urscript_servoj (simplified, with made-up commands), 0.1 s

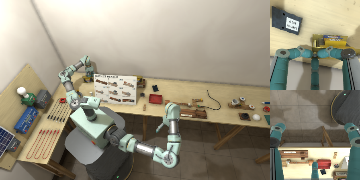R joints 154 76 -124 112 -124 145 69, 330 -437 256, 0 0 -100, 0 100 0, 142, tips 0 -82 147, 71 41 147, -71 41 147. L joints 98 73 -96 75 -125 113 130, 455 578 80, 0 0 -100, -96 27 0, 13, tips 0 15 132, 12 -7 132, -12 -7 132. Torso joints 264. Base. Camera -201 -574 1300, 50 40 -77, 61 -79 -2
right: servoj([2.6810, 1.3310, -2.1579, 1.9564, -2.1571, 2.5250, 1.1973])
right: rq_move(0)
right: set_thumb([0.000, -0.082, 0.147])
right: set_index([0.071, 0.041, 0.147])
right: set_middle([-0.071, 0.041, 0.147])
left: servoj([1.7141, 1.2788, -1.6746, 1.3162, -2.1839, 1.9645, 2.2656])
left: rq_move(232)
left: set_thumb([0.000, 0.015, 0.132])
left: set_index([0.012, -0.007, 0.132])
left: set_middle([-0.012, -0.007, 0.132])
set_torso([0.264])
set_base([0.000, 0.000, 0.0000])

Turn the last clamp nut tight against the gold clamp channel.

left: servoj([1.7140, 1.2793, -1.6741, 1.3173, -2.1846, 1.9650, 2.2697])
left: set_thumb([0.000, 0.014, 0.132])
left: set_middle([-0.012, -0.006, 0.132])
set_base([0.000, 0.000, -0.0001])
